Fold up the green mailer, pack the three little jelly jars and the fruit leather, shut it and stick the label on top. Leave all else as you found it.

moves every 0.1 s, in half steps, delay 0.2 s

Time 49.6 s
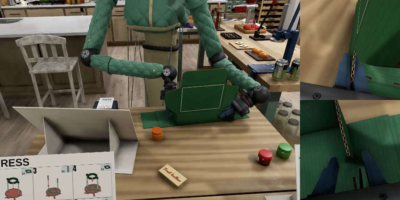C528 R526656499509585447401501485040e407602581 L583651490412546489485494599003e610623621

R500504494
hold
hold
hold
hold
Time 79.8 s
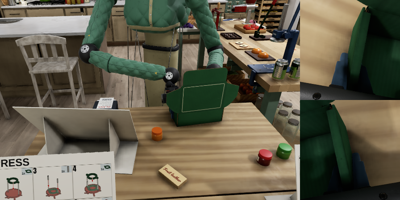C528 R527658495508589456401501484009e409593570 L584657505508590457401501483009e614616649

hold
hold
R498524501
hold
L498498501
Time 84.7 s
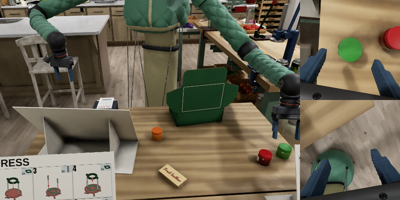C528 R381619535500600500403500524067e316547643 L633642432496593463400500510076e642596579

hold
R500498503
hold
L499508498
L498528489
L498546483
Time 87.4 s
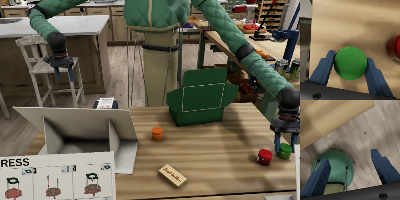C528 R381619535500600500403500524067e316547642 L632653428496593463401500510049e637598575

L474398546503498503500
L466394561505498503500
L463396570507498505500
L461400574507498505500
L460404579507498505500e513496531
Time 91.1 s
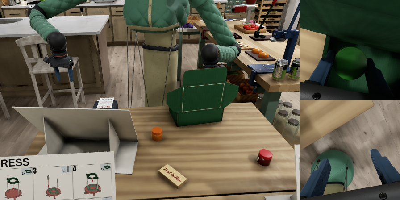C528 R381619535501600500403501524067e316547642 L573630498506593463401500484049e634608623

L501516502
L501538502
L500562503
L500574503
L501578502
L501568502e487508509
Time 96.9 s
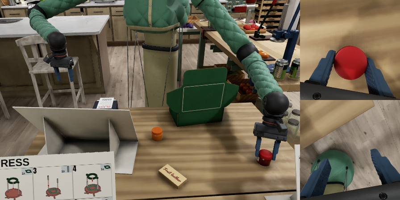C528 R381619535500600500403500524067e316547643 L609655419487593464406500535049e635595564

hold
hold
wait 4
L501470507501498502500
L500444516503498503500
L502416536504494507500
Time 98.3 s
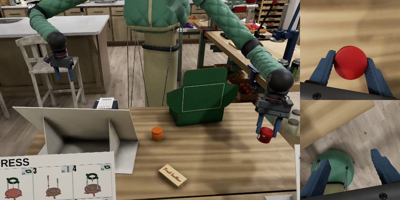C528 R381619535500600500403500524067e316547643 L609630434479592468404488526049e645590576

L498408595510486518500
L498412598512486516500
L496414602512486516500
L493418602510486515500
L487422607511486512500
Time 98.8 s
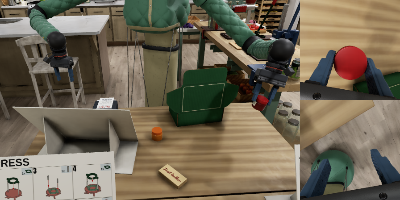C528 R381619535501600500403500524067e316547643 L609608458470591473405472512049e651591593

L481428609509486511500
L473438609511486509500
L462448612511484506500e483522557
L446468605508484501500
L429488599505486496500e488512553
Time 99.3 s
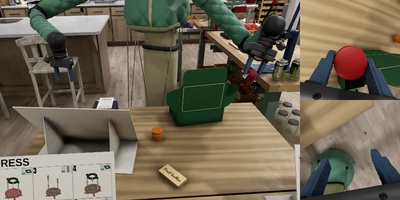C528 R381619535500600500403500524067e316547642 L604591485465591476407464497049e650594610

L414512581502488490500e521478543
L404534560501488486500e523476520
L398552536498490483500
L394566515494494481500
L397572497493496480500
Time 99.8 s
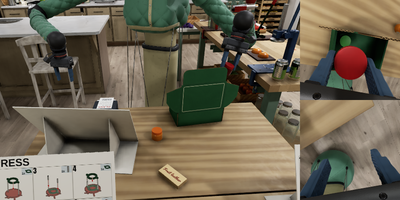C528 R381619535500600500403500524067e316547642 L582596503478594474405474486049e651593619

L399574487493496480500
L402574479493496482500
L405574474493498482500
L408574471491500481500
L417568469491500484500
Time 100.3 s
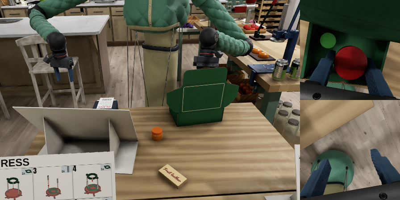C528 R381620535500600500403500524067e316547642 L556617499496595468402490483049e643601604

L430556474494500487500
L449538481495500491500
L474520491
L493504498499500498500
hold
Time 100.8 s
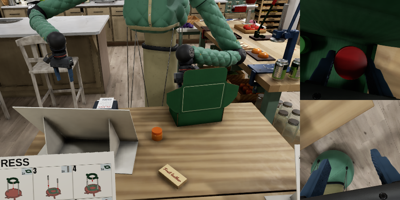C528 R381620535501600500403501524067e316547642 L541630493506593463401500483049e630609593

hold
hold
L501498502
L503500500
L504502502
L504500502
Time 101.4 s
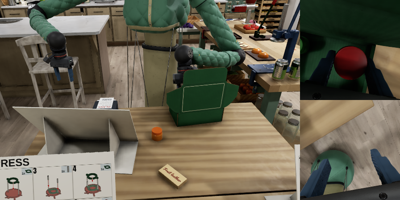C528 R381619535501600500403501524067e316547642 L541630493507593463401500483049e630609593

hold
hold
hold
L501516502
L501538504
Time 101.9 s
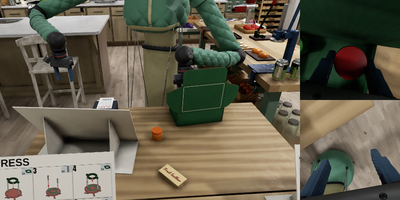C528 R381619535501600500403501524067e316547642 L541630493507593463401500483049e630609593

L501562504
L500574503500502500500
L501578502
L501570502
L501548502498500501500
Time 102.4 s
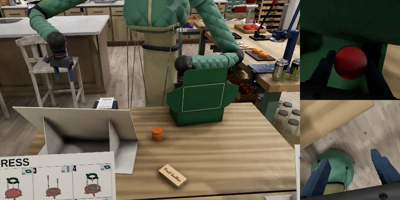C528 R381619535501600500403501524067e316547642 L541646493507593463401501484049e629610599

L500530503498500501510
L501514502500500500508
L501504502500500500500
hold
hold
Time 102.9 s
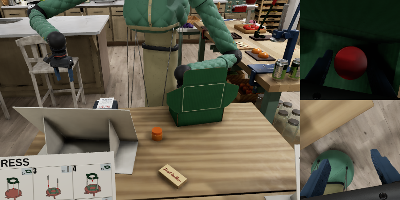C528 R381619535501600500403501524067e316547642 L541654493506593463401500484058e628611601

hold
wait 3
L501472502
L500444503
L495412504e502494466
L484400509e496498459
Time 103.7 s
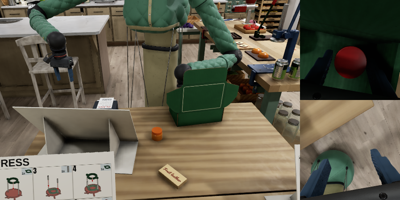C528 R381619535501600500403501524067e316547642 L541649493506593463401500484057e629611600

L460404519e475510456
L436418530
L417430538
L409438539
L421450534
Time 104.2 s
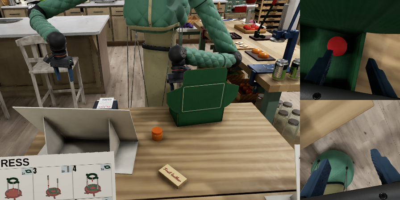C528 R381619535501600500403501524067e316547642 L529627499506593463401500484057e622614591

L443464526
L471480515
hold
L504498502
hold
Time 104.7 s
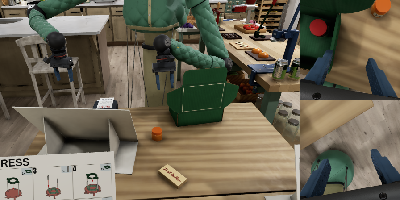C528 R381620535501600500403501524067e316547642 L515619504506593463401500484057e610619586

hold
B500498505
B499495513
B499491524
B499488532
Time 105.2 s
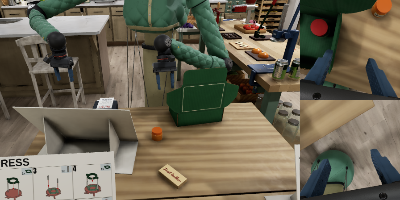C528 R382620533501600500403501522067e316547640 L517619505507593463402500482057e610619588

B499484542
B499481550
B499478559
B499475566
B498473573
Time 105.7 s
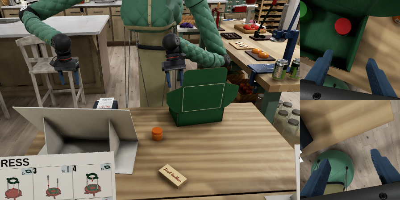C528 R395619520501600500400501507067e313547614 L533619512512593465405500467057e612619609

B498471577
B499470579
B499469583
B499469584
B499467588
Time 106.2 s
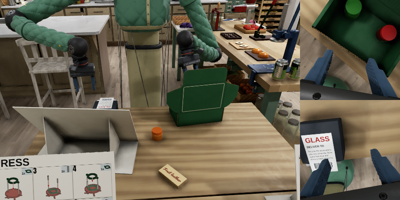C528 R422619501501600500402501480067e318547569 L557619531522593469418500443057e607619646

B499468585
B499469583
B499470578
B499471577
B498474569
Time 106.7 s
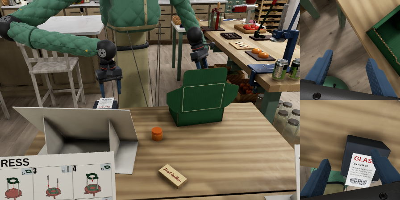C528 R458619489501600500413501451067e337547523 L577619559530593477439500421057e589619683

B498476565
B499479557
B499482547
B499485540
B499489529
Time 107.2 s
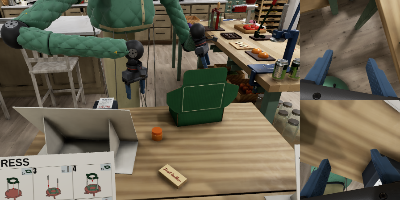C528 R484619488500600501426501433067e359547495 L585619582534593484458500409057e570619706

B500493520
B500496511
hold
hold
hold
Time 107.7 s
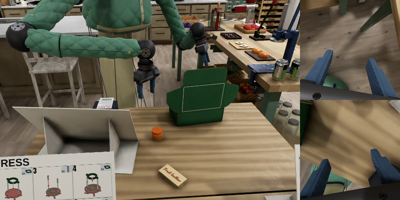C528 R492620489500600501430501429067e367547487 L587619589535593487464500407057e564619712

R505504475 L504496483497516500500
R511512445500502500500 L508494461493532501481
R520522411 L516492436490550501500
R527528391500502500500 L518490420489562502479
R531534380499504498500 L522488412486570502500
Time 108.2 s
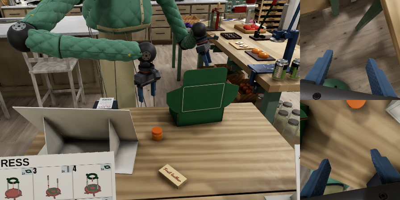C528 R494622478500600501429501429067e370548487 L589619581531592476446497416054e570617711

R532536379499504498500e562512486 L522488412484574503500
R534536383e570512486 L519488415486572502500
R537536381499504498500e582516487 L519486412486574502500
R536538383e589520489 L519486412484572503500
R535540382497504500500e597520490 L522486412484572503500
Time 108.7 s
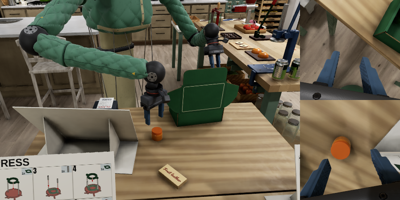C528 R502633447501600502427502431067e384551484 L594616558507589454407489465036e588607704

R535538382e605518493 L519486412484572503500
R537538381497502500500e619518497 L520484411483574502500
R535536385497502500500e626514502 L519486412486572502500
R532534390497504500500 L518484410486572502500
R523526417 L518484410486570502500
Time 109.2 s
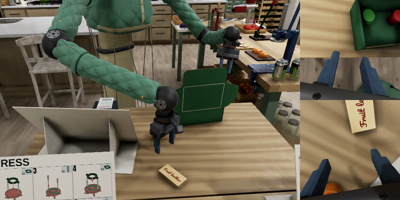C528 R512644416500600502426501433067e408555482 L599614535473582450405487530036e602599685

R517514443 L519486412483572502500
R508502472496500501500 L518484410484572500500
L516486415486570502500
L516484415487570501500
L516486415486570499500
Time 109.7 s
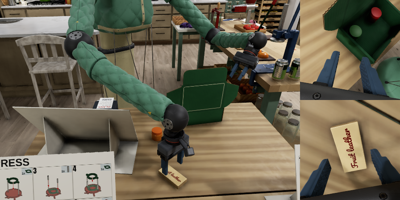C528 R516649402500600500425500434067e423555483 L604611511443575467442492581036e608590652

L515488429489556499500
L511492448492542499500
L506494476494522500500
R500494506
hold
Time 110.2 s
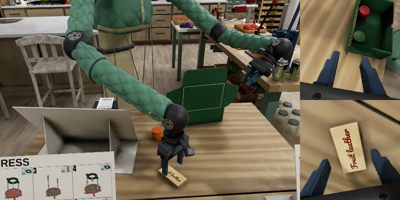C528 R516649402500600500425500434067e422555483 L608609494432573489484500599036e607577623

L501496504
hold
hold
R501496502
R504496502 L501496502
